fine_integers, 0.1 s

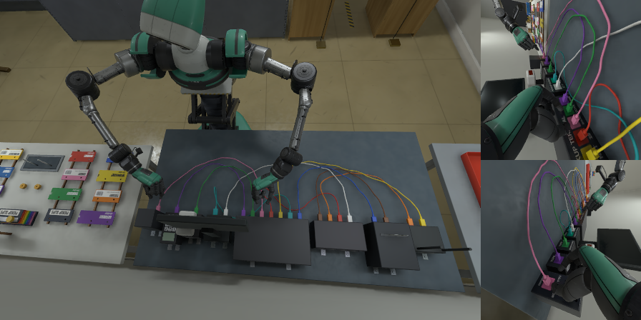R 673 -117 88, 69 -1 -72, -2 100 -4, 15, tips 15 26 125, 15 68 125, 6 43 73, -10 41 66, -22 39 59. L 671 331 87, 71 4 -70, -1 100 5, 14, tips 15 -26 124, 15 -68 125, 6 -43 73, -10 -40 65, -21 -39 59. Base. Camera 876 330 939, -41 -11 -91, -7 99 -8
67252,-11708,8756,-436,23771,-382,1464,1505,2590,12480,1507,6760,12546,612,4349,7332,-989,4056,6606,-2162,3936,5897,67055,33131,8738,160,23493,585,1445,1492,-2627,12411,1485,-6806,12494,627,-4338,7329,-979,-4008,6501,-2145,-3893,5923,0,0,0

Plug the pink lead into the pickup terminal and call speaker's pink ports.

66325,-11743,9646,-439,23818,-385,1433,1487,2593,12485,1492,6746,12540,594,4346,7338,-989,4057,6627,-2141,3952,5905,66078,33108,9718,174,23529,564,1387,1477,-2694,12426,1484,-6705,12490,635,-4352,7458,-982,-4014,6615,-2123,-3895,5934,6,7,0
